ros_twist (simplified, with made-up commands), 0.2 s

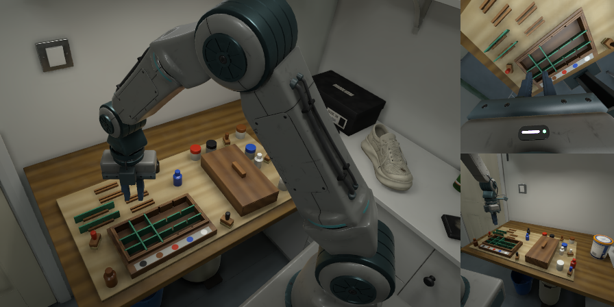R 518 144 165, 0 0 -100, -61 -79 0, 19. Base. Camera -8 389 787, 52 -55 -65, -67 -74 9

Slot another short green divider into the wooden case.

twist: {linear: {x: 0.071, y: 0.056, z: 0.026}, angular: {x: 0.00, y: 0.00, z: -0.68}}
gripper: {position: 0.019}
cmd_vel: {linear: {x: 0.000, y: 0.000}, angular: {z: 0.00}}
